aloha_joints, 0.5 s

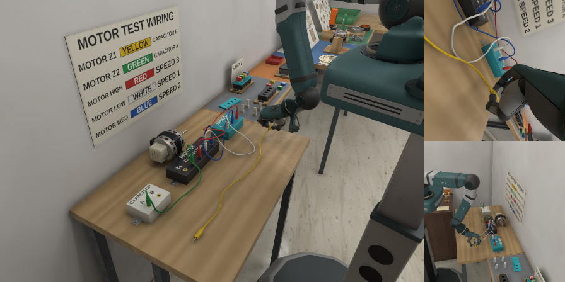R joints 11 79 129 -75 -34, 404 -74 887, 17 -38 -91, 96 27 7, 1, tips 18 35 106, 18 57 108, 7 44 63. Torso joints 891. Camera -113 794 1492, 57 -60 -56, -72 -69 0
[0.193, 1.373, 2.259, -1.309, -0.601, 0.01, 0.018, 0.035, 0.106, 0.018, 0.057, 0.108, 0.007, 0.044, 0.063, 0.891]

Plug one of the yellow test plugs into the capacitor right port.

[-0.130, 1.393, 2.340, -1.550, -0.105, 0.00, 0.019, 0.047, 0.099, 0.020, 0.045, 0.101, 0.007, 0.045, 0.063, 0.891]
